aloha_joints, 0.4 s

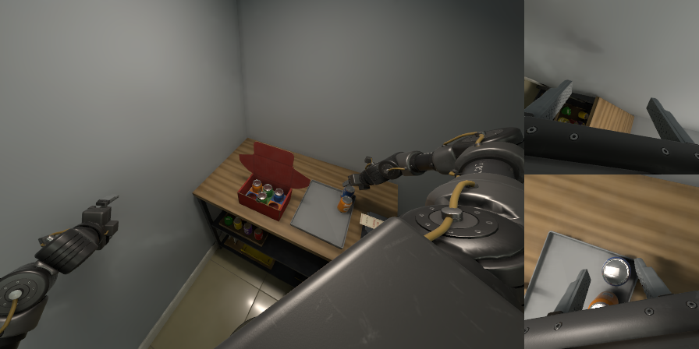R joints 54 83 -103 80 -15 -9 -64, 399 -732 127, 43 -23 -87, -48 -88 0, 66. L joints 29 29 -29 109 -32 -61 -49, 647 214 291, 82 -14 -55, 43 -46 77, 110. Torso joints 917. Base. Head -31 46. Camera 119 -41 814, 60 -36 -72, -51 -86 0
[0.498, 0.508, -0.508, 1.898, -0.556, -1.063, -0.854, 1.00, 0.942, 1.451, -1.806, 1.389, -0.259, -0.163, -1.116, 0.60, 0.917, 0.000, 0.000, 0.000, -0.540, 0.804]

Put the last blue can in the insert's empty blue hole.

[0.497, 0.509, -0.506, 1.901, -0.559, -1.063, -0.852, 1.00, 0.945, 1.376, -1.926, 1.295, -0.155, -0.132, -1.073, 0.60, 0.917, 0.000, 0.000, 0.000, -0.538, 0.804]
